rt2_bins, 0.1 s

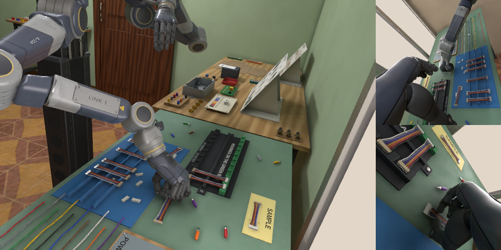R 467 -303 0, 2 -21 -98, 100 7 0, 3, tips 18 33 106, 19 58 108, 7 44 65, -10 42 58, -22 41 53. L 249 40 319, 10 -24 -97, -37 89 -26, 96, tips 15 12 123, 21 -106 124, 4 -106 125, -13 -107 122, -28 -104 102. Base. Camera 633 -815 490, -24 87 -44, 94 33 12

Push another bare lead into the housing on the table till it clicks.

0 128 128 128 128 128 128 255 128 128 128 128 128 128 128 128 128 128 128 128 128 128 128 128 128 128 128 128 128 0 128 128 128 128 128 128 128 128 128 128 128 128 128 128 128 128 128 128
